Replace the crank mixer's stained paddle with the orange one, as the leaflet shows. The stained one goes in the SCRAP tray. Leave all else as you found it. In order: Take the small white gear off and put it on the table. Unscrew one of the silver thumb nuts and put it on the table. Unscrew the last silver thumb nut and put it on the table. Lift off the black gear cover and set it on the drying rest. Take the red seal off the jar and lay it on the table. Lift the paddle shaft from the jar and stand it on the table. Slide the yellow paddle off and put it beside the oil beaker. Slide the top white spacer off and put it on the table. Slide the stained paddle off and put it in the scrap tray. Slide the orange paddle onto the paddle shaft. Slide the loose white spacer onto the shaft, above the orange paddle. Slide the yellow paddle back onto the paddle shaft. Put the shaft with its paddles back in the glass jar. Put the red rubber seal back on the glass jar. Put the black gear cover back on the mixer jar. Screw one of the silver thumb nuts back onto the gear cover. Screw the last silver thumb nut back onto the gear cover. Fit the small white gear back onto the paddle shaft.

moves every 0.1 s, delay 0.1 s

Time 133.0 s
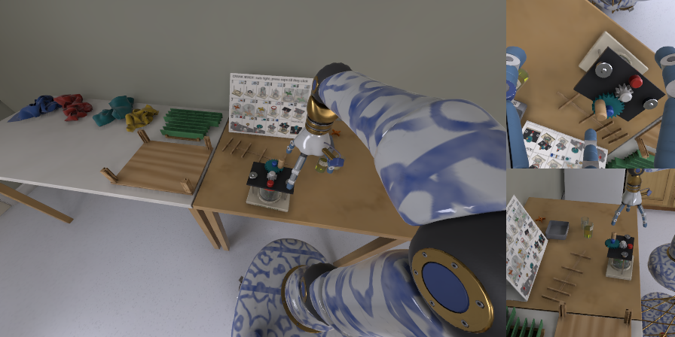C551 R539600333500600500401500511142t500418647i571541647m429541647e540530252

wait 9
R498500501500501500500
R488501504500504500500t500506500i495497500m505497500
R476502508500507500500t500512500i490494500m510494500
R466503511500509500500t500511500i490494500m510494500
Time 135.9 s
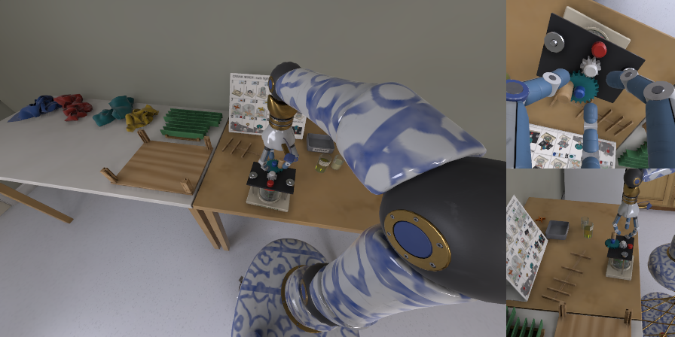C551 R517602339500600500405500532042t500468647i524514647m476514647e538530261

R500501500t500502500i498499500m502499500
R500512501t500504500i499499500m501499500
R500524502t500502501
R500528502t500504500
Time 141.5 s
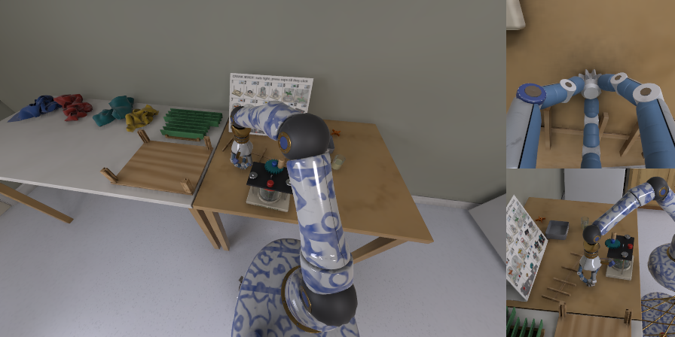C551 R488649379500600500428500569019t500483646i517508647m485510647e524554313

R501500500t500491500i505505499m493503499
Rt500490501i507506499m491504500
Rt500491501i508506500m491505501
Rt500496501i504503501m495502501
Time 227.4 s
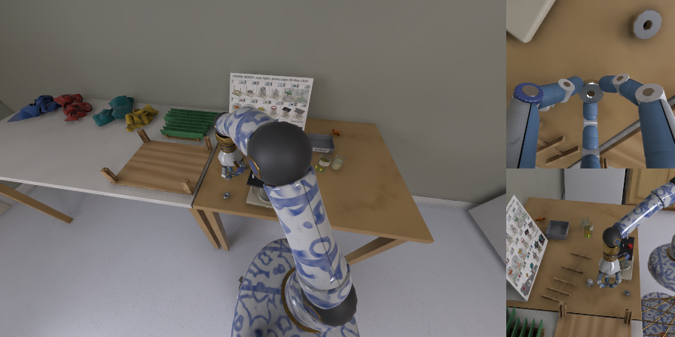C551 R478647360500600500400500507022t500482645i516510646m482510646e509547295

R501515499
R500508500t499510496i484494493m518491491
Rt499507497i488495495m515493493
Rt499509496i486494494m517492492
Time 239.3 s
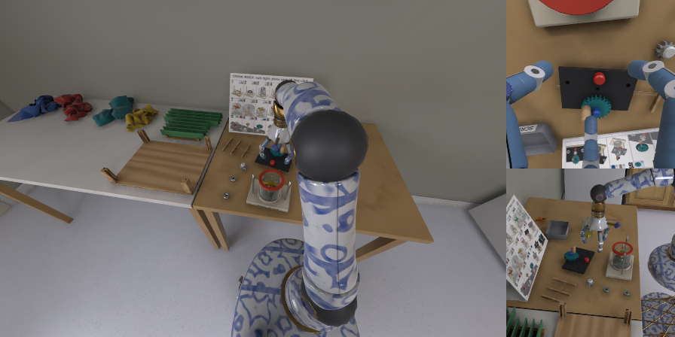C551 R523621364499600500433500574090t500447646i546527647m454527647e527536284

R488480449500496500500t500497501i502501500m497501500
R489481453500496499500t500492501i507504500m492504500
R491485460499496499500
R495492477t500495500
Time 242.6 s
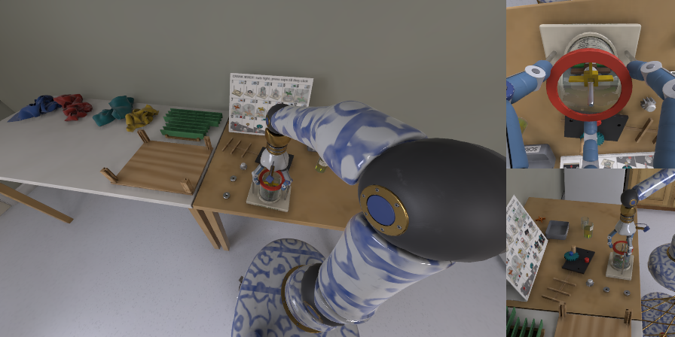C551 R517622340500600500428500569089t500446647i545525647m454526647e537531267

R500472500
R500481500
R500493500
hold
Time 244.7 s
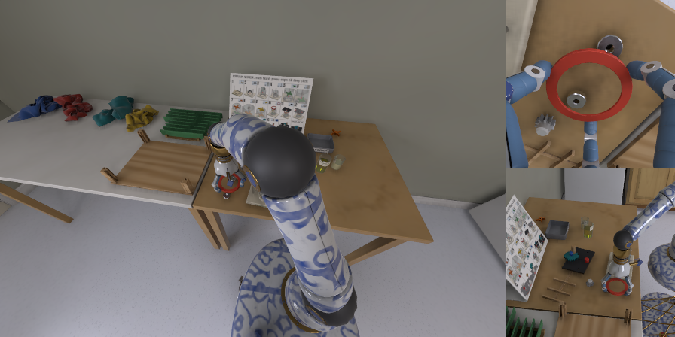C551 R475648350500600500403500525089t500446646i545525647m455526647e508544289

R500506500m511493499
hold
hold
Rt500506500i492496499m508495499
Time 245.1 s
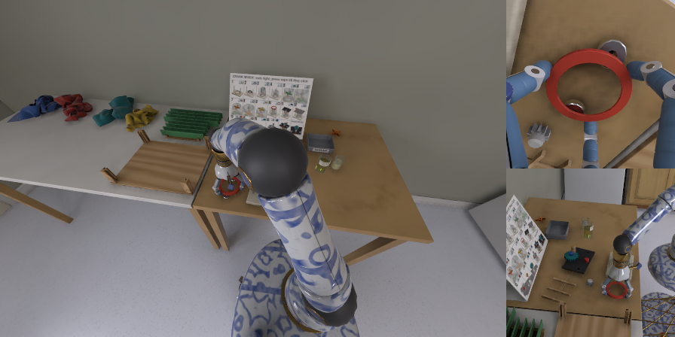C551 R475650350500600500403500524092t500444646i546526647m453527647e507544289

Rt500502500i497499500m503498500
Rt500499500i501500500m499500500
Rt500499500i501501500m499501500
Rt500498500i502501500m499501500
Rt500498500i502501500m498501500
Rt500494500i506503500m495503500
Rt500494500i507504500m494504500
R501500500
hold
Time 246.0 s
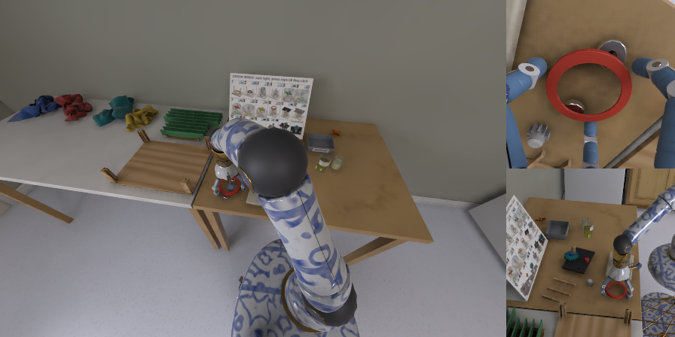C551 R475650350500600500403500524106t500438647i553530647m447530647e507544289

R500500500i501501500
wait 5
R500498500t500504500i498499500m502499500
R500488500t500510500i493496500m507496500
R502477501500502500500t500513500i490495500m510494500
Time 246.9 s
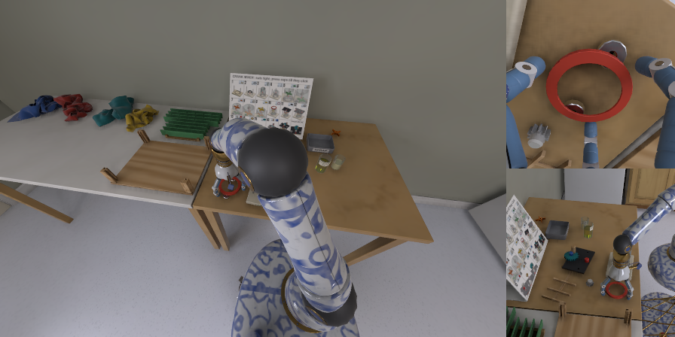C551 R475649350500600500403500524105t500440647i553530647m447531647e507544288

R508465506500506500500i490495500m510494500
R514458511500510500500i490494500m510494500
R524459517500511500500t500503500i490494500m510494500
R533464520500511499500t500504500i490494500m510494500
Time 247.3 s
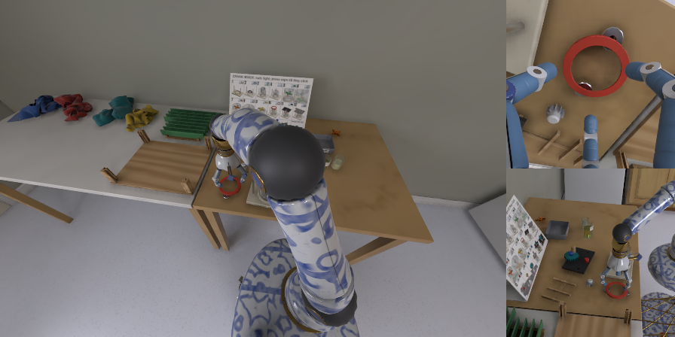C551 R479634353499600500406499534080t500451647i541524647m459524647e513540285

R541469518500511499500t500508500i489494500m510494500
R546473511500511500500t500512500i489494500m511494500
R547475499500511500500t500512500i489494500m511494500
R545476486500512500500t500512500i489494500m511494500
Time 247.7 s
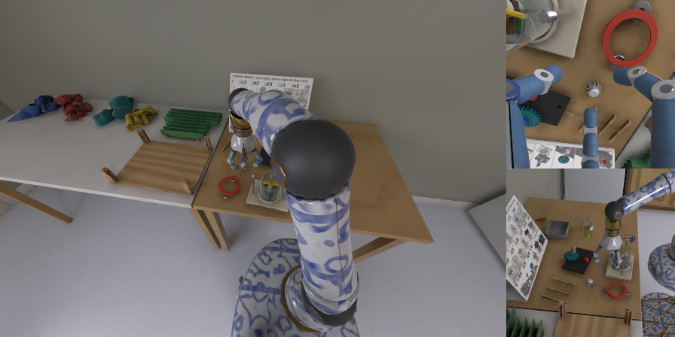C551 R497621359499600501413499549054t500461647i529517647m471517647e522537283

R540479473499512499500t500512500i495497500m509495500
R535483464499511499500t500512500i495497500m505497500
R527491462499511499500t500501500i496498499m503498499
R519498466499511499500t500504498i490494497m507496497
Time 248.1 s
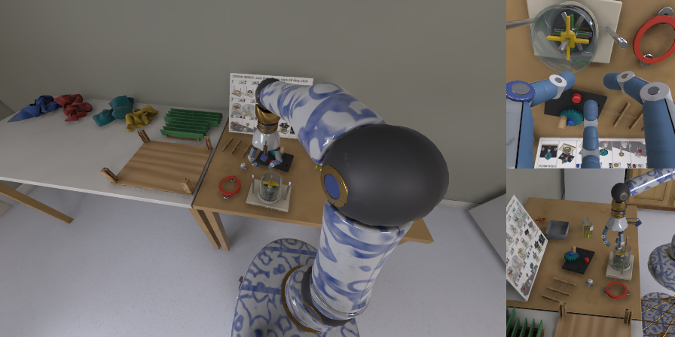C551 R513613347499600501423499563031t500475647i521512647m480511647e535531268

R509501479t500503500i498499500m501499500
Rt500505499i497498499m503498499
Rt500506499i496497498m505497498
R500500500500500500500t500501501i502501501m498501501
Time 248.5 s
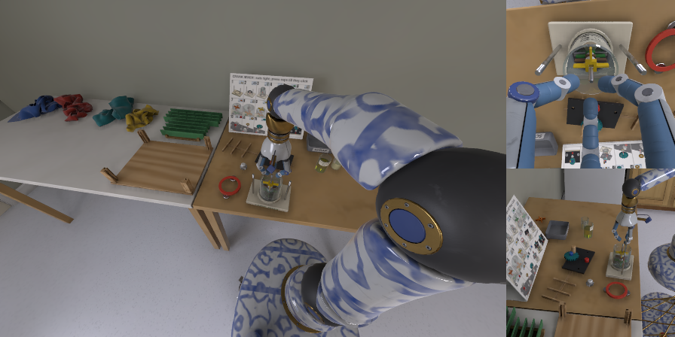C551 R517613340500600500428500569023t500478646i516509646m484509646e539530264

Rt500500501
hold
R500502501t500502501i499499501m501500501
R500510501t500501499i498499499m502499499
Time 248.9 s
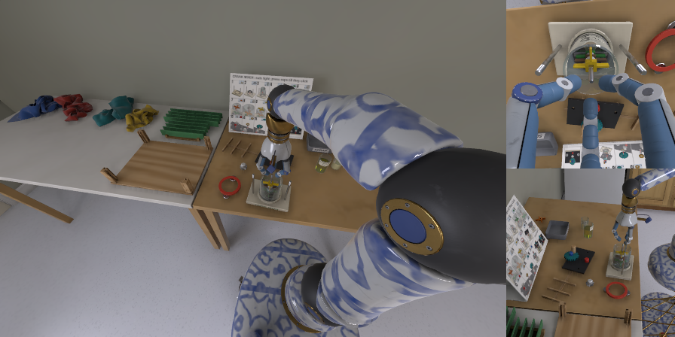C551 R517613340500600500428500569025t500479647i517510647m482510647e539530264

R500519500t500505498i493496497m507496497
R500519499t500501500i499500500m501500500
R501513500t500504499i495497498m504498498
R501507500t500507497i492495496m507496496
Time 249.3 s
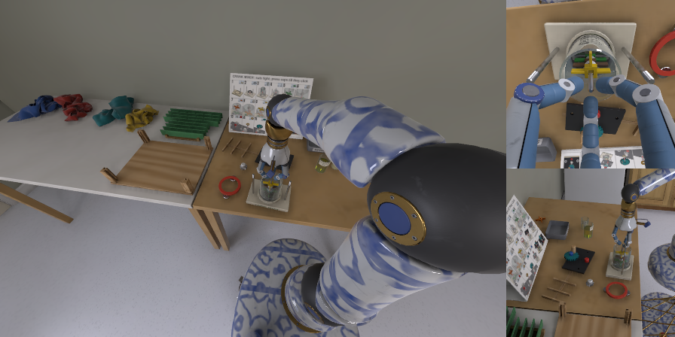C551 R517620340500600500428500569017t500483646i513508646m486508645e537530266

Rt500499500i500500501m499500500
Rt500502499i498499499m502498499
Rt500502499i497498498m503498499
Rt500507497i492495495m508495496
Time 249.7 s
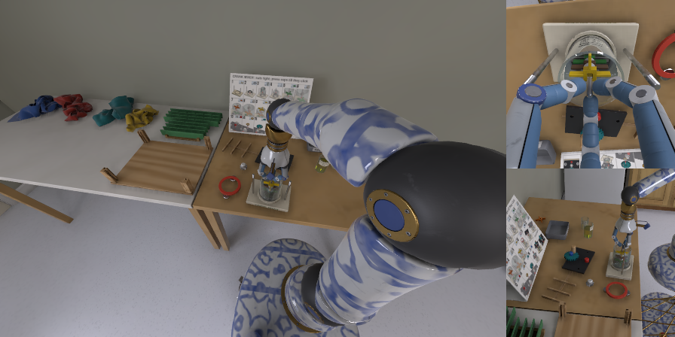C551 R517621340500600500428500569010t500485645i510506644m489506644e537531266

Rt500497502i503502503m496502503
Ri505503503m495503503
Rt500499501i500500501m500500501
Rt500507497i491495495m509495495
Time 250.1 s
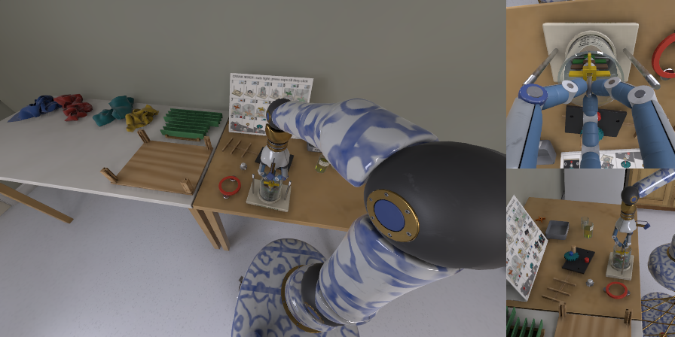C551 R517621340500600500428500569012t500485646i511506645m488507645e537531266

Rt500510496i488493494m512493494
Rt500501502i503502502m500501502
Rt500498501i502501501m498501501
Rt500502499i496498498m504498498
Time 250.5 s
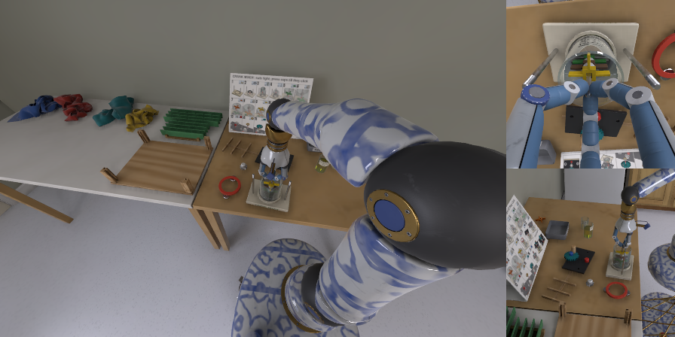C551 R517621340500600500428500569005t500488646i508504645m491505645e537530266

Rt500505496i492495495m507495495
Rt500504499i495497498m505497498
Rt500504499i495497498m505497498
Ri494497498
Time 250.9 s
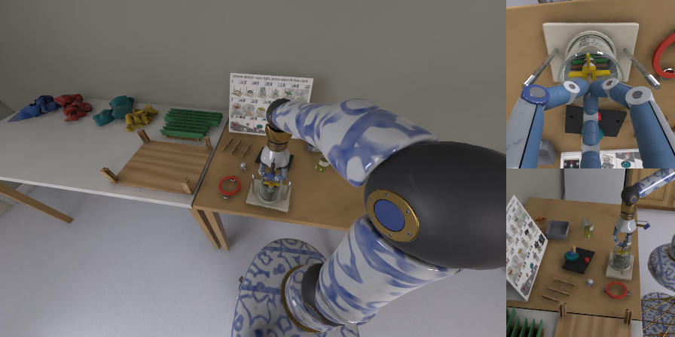C551 R517621340500600500428500569003t500489645i507504644m492505644e537531266

Rt500505498i494497497m506496497
Ri494496496
Rt500505497i494496496
Ri493496496m507495496
Rt500506497
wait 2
Ri492495495m508495495
hold
Rt500507497
Rm508494495
hold
Rt500507496i491495494m509494494
R500499500
R500493500
R500485500
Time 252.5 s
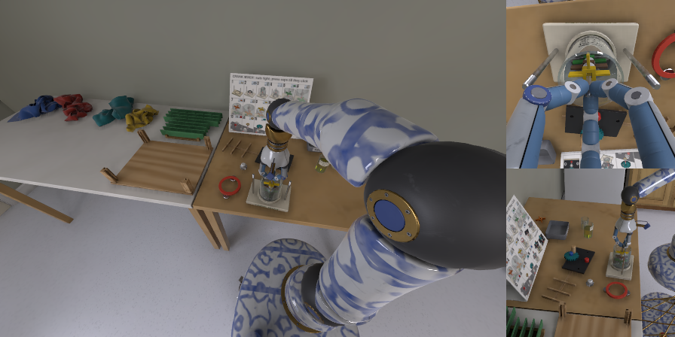C551 R517621340500600500428500569002t500489645i506503644m493505644e537530266

R500475500
R500468500
R500463500
R500462500
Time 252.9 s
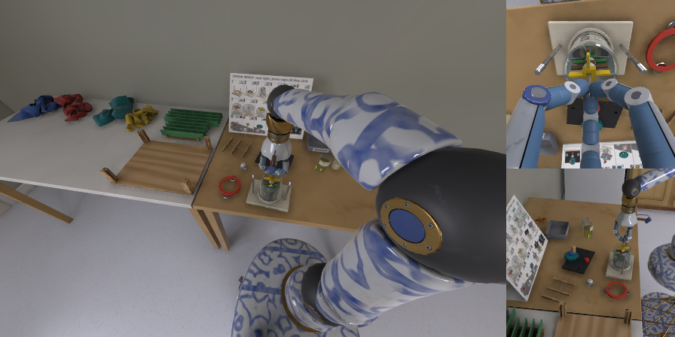C551 R517609340500600500428500569002t500489645i506503644m493505644e540530263

R499464500
R500469500
R500482500
hold
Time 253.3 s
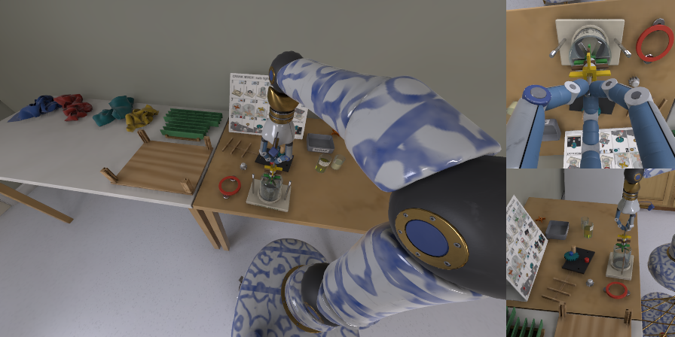C551 R517595340500600501428500569002t500489645i506503644m493505644e541530262

hold
hold
R511492510i492494495m508493494
R523487520
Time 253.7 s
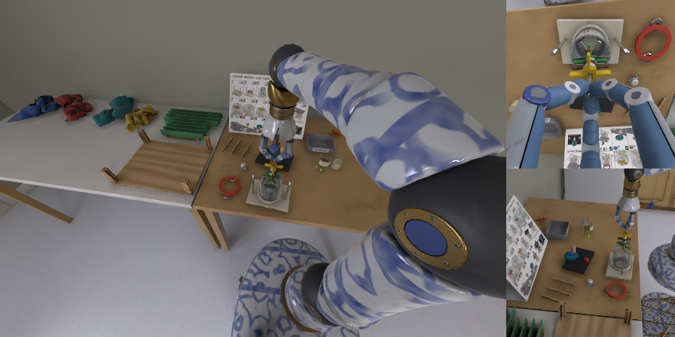C551 R518594340500600500428500569002t500489645i506503644m493505644e540530263

R535496525
R543509524500500499500
R549517518
R550522510
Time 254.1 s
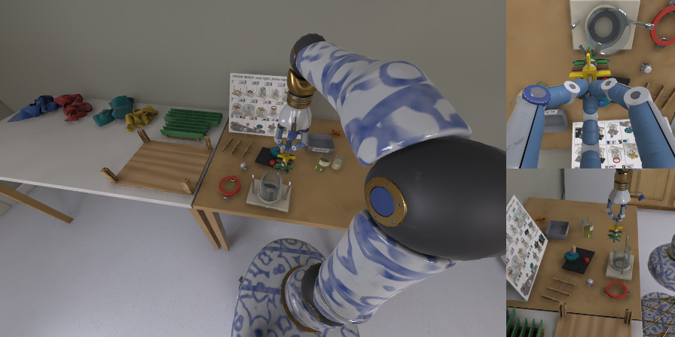C551 R533594350500600499428501569001t500488645i506503644m493504644e537531270

R549527500500500499500
R544533494
R534541492
R524547492e497501506
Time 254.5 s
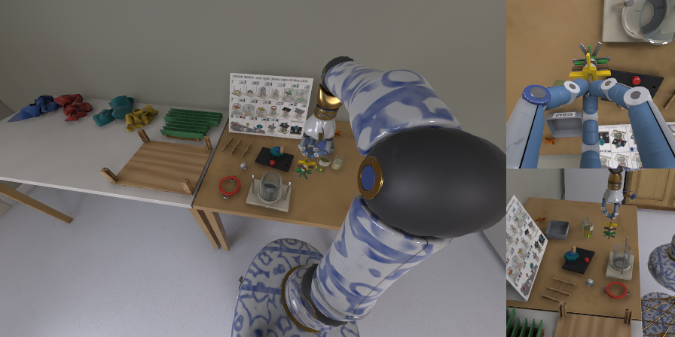C551 R553607350500600499428501569001t500488645i506502644m493504644e539531272

R513544495
R504537497
R501527499500501499500
R500517499
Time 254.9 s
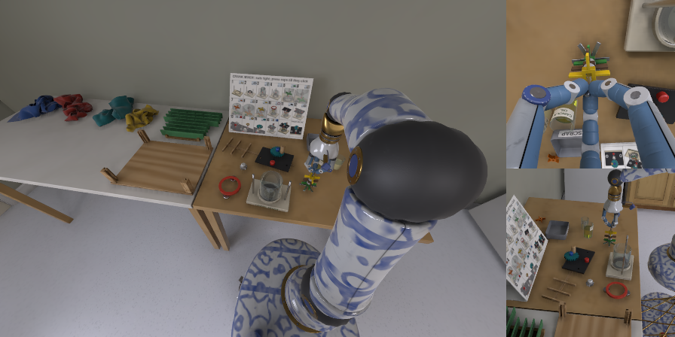C551 R558625348501600499428501569001t500488645i506502644m493504644e536533277

R500508500t500509495i492496495m507493495
hold
R500501500
hold
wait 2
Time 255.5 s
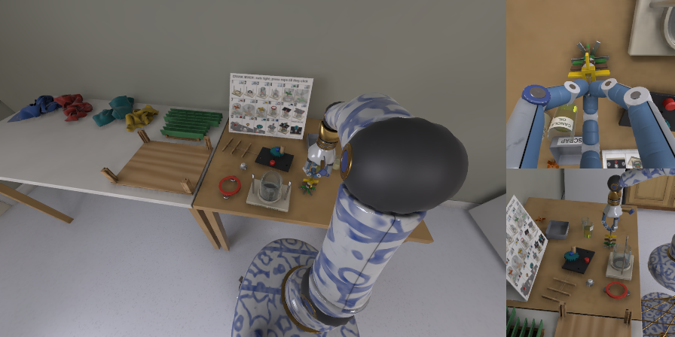C551 R558628348501600499428502570003t500488645i506503644m492505644e536533278

R500500500t500506497i494496496m505495496
Rt500502499i498499499m502498499
Rt500499500i501500500m499500500
Rt500499500i501501500m499501500
Rt500498500i502501500m498501500
Rt500498500i502501500m498501500
Rt500494500i507504500m494503500
Rt500494501i508505502m493504502
Ri508505502
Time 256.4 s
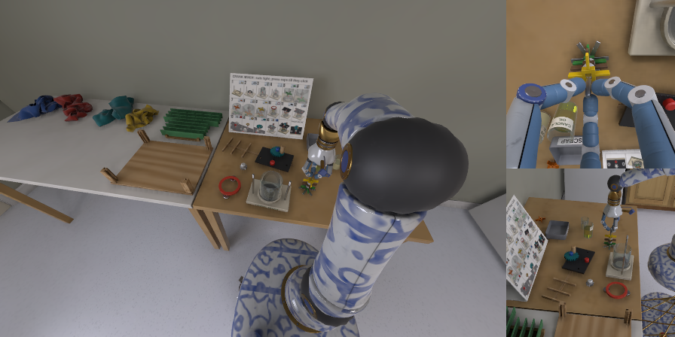C551 R558628348501600499428502570015t500482645i512506645m487508644e536533278

Rt500497501m496503502
Ri503502501m497502501
hold
R500498500
R500491500i501501500
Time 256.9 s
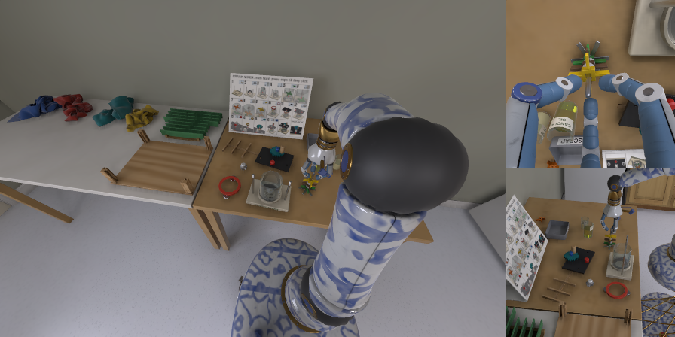C551 R558628348501600499428502570024t500479646i517510646m482510646e536533278

R500484500500499500500t500497500i503502500m497501500
R500484499500494500500t500491500i508505500m493504500
R500486500501488500500t500486500i512507500m488507500
R500488500500486501500
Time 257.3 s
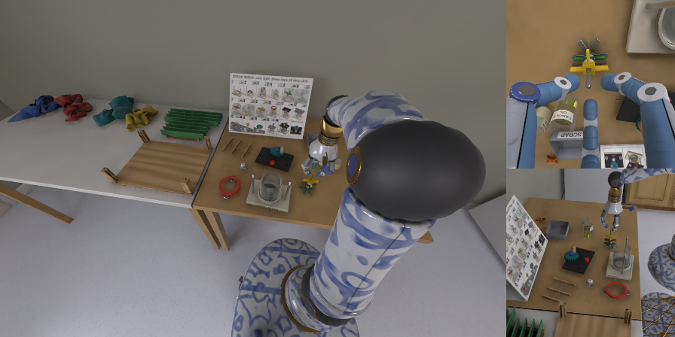C551 R558622348501600500424501565035t500474646i522512646m478513646e538532274

R500490499500485501500
R500496498500484501500
R499500497500485500500
R499502498500491500500
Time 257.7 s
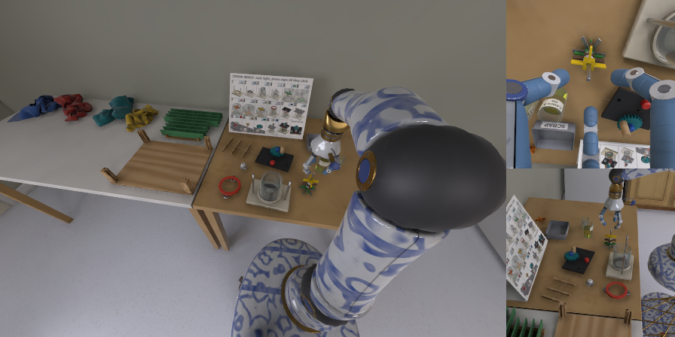C551 R558619348500600500411500546053t500465646i530517646m470518647e539532273

R500501499
hold
hold
R500515499
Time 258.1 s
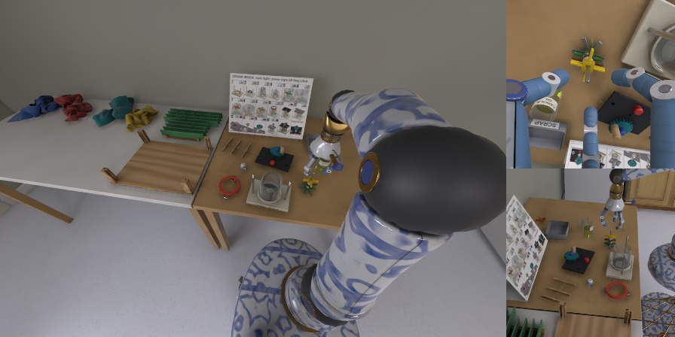C551 R557620347500600500409500542054t500465646i530517646m470518647e539531272

R500531499t500503499i495497499m505497499
R501536500t500501500i499500500m501499500
R500533500t500504500i495497499m505497499
R500525500t500499501i502501501m499501501
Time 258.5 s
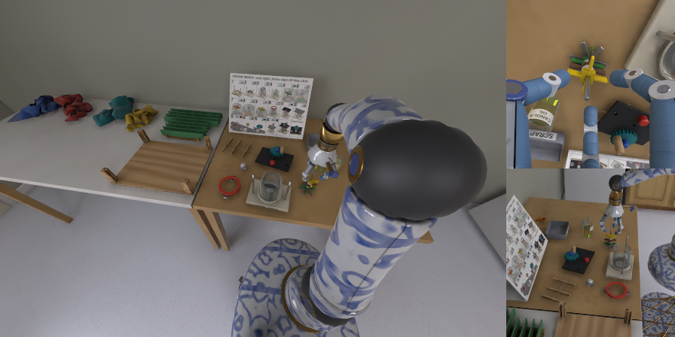C551 R558632347500600500409500542049t500466646i528516646m472516646e537533278

R500516500
R500507500t500498500
R500502499
Rm499500500
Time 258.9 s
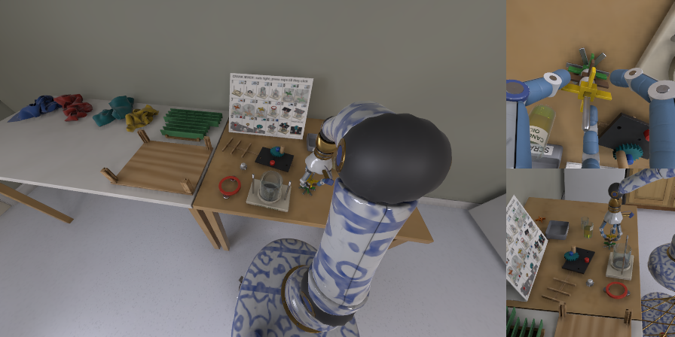C551 R557638347500600500409500542051t500466647i529517647m471517647e536534281

Rt500503500i497498500m503498500
Rt500504500i495497499m505497499
Rt500504500
Rt500505500i495497500m505497500
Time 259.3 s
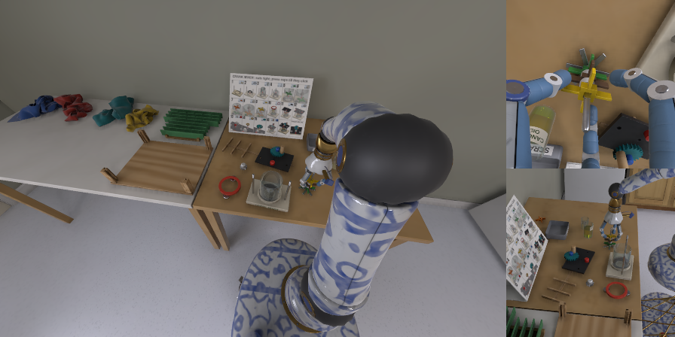C551 R558638347500600500409500542045t500469646i526515647m474515647e536534281

Rt500504500i496498500m504498500
Rt500504500m504498500
Rt500504500i496498500m504497500
Rt500504500i496498500m504497500
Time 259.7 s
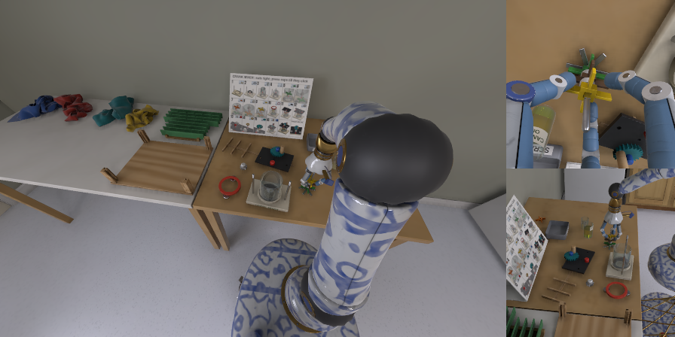C551 R558638347500600500409500542035t500474646i522513646m479513646e536534281

Rt500504500i496498500m504498500
Rt500504500i496498500m505498500
Rt500504500i496498500m505497500
Rt500505500i496497500m500499500
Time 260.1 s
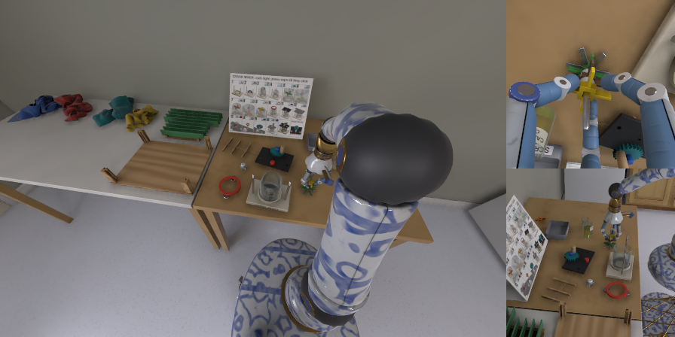C551 R558638347500600500409500542026t500478646i518510646m483511647e536534281

Rt500501500i496497500
Rt500499500i496497500m499500499
Ri496498500
Ri495498500
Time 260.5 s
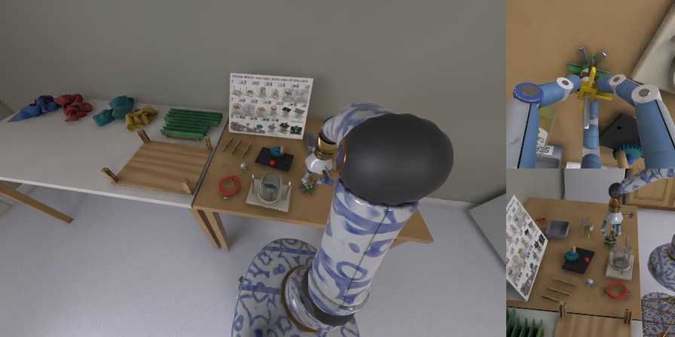C551 R558638347500600500409500542023t500478647i513507647m482511647e536534280

Rt500504499i497499499m504497499
Rt500508497i493496495m509495496
R500497500t500511496i489494493m514492494
R500491500t500508497i491495494m511494495
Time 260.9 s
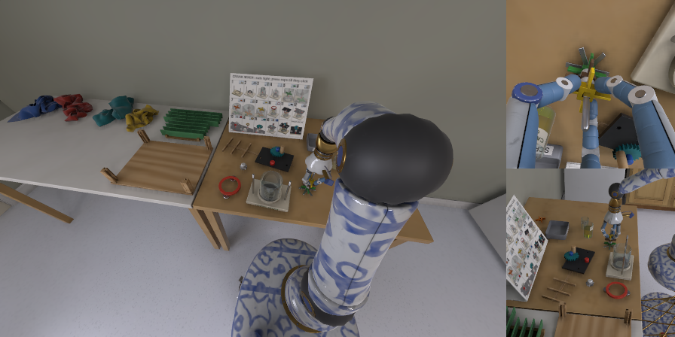C551 R558638347500600500409500542020t500480647i512507646m482510647e536534280

R500482500i491495495
R500473500
R500468500
R500468500t500508496i490494494m512494494
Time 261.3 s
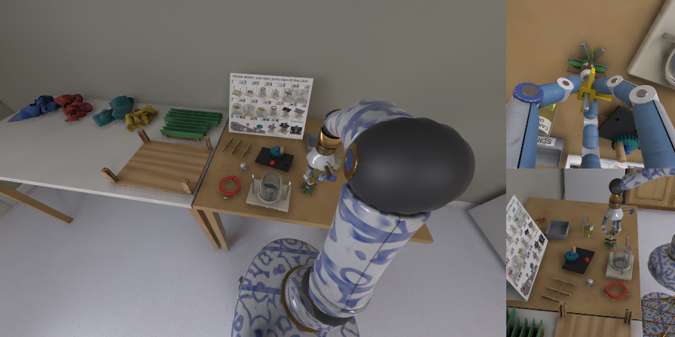C551 R557629347500600500409500542019t500480646i512507646m483510647e538532275

R500475500t500509496i488494494m513493494
R500487500t500510496i487493493m514492493
Rt500508496i489494494m512494494
Rt500507497i491495495m510495495
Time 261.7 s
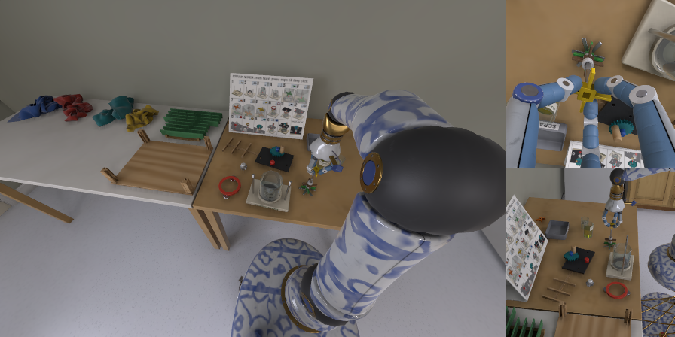C551 R558620347500600500409500542019t500480646i512507646m483510646e539531272

hold
R507500501500501500500
R521499502500502500500
R534503503500502500500
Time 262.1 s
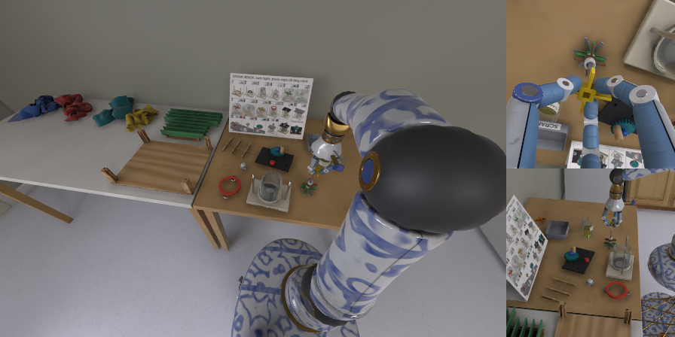C551 R561620347500600500410500543019t500480646i512507646m483510646e539532274

R542512503500502500500e497506523
R544523504500502500500
R540532503500503499500
R532539502500503499500t500509496i489495494m513494494
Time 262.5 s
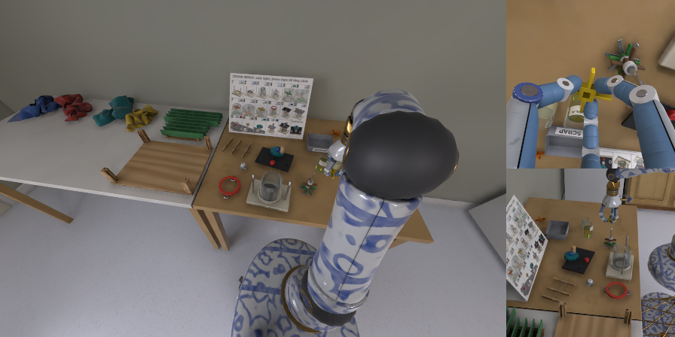C551 R579629349499600499411500546019t500480646i512507646m483510646e539535286

R521545502501503499500t500510496i488494493m514493493
R511545501i487494493m515493493
R505539500501502499500
R501529499
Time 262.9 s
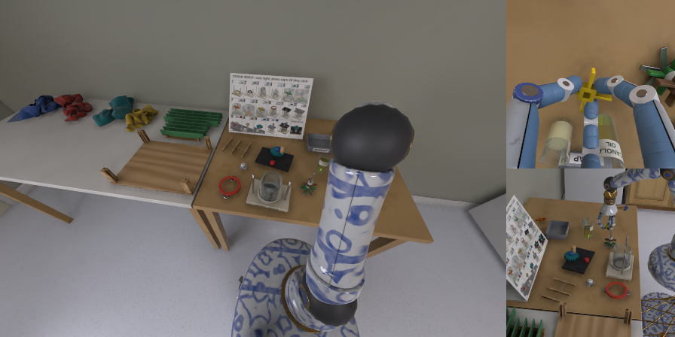C551 R585647349500600500413500549019t500481646i512507646m483510646e541541297

R499520500500501500500
R499511500
R500505500t500506498i491496496m511495496
Rt500508497i490494494m510493495
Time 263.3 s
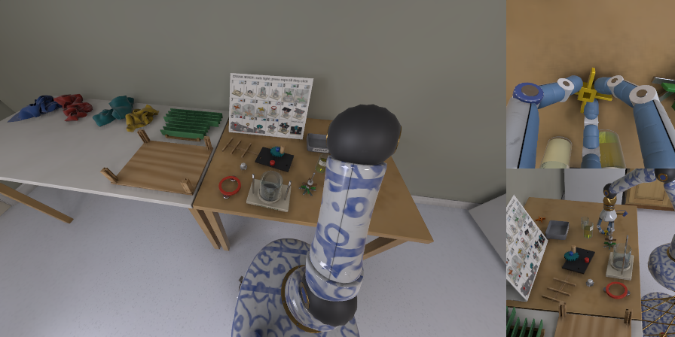C551 R585652350500600500413500550019t500481646i512507646m484510646e541542300

Rt500509496i488493493m512492494
Rt500510496i487493493m513491493
hold
R500501500
R500500500t500505498i493496497m507495497
Rt500501500i499500500m501500500
Rt500499500i501500500m499501500
Rt500498500i501501500m499501500
Rt500498500i502501500m498501500
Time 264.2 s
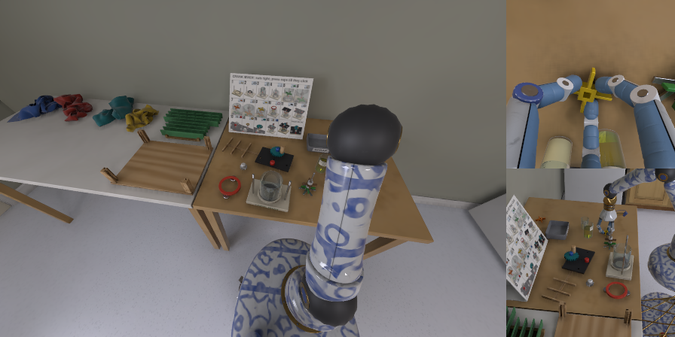C551 R585652349500600500413500550022t500479646i513507646m482511646e541542300

Rt500497500i502502500m498501500
Rt500491500i512507500m492504500
Rt500487500i516509500m489506500
Rt500487500i517510500m488506500
Rt500490500i513507500m490505500
